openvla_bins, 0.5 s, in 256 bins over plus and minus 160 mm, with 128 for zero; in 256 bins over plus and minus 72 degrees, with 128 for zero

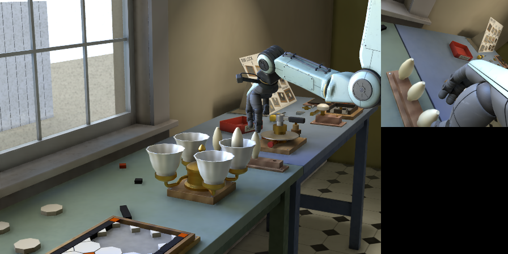R 216 -8 1894, 0 97 23, -9 -23 97, 44, tips 19 25 149, 30 87 150, 8 88 150, -13 48 80. Base. Camera 1377, 0 -97 -23

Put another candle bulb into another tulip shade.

128 146 132 128 127 128 97 128 128 128 128 128 128 128 128 128 128 128 128 128 128 128
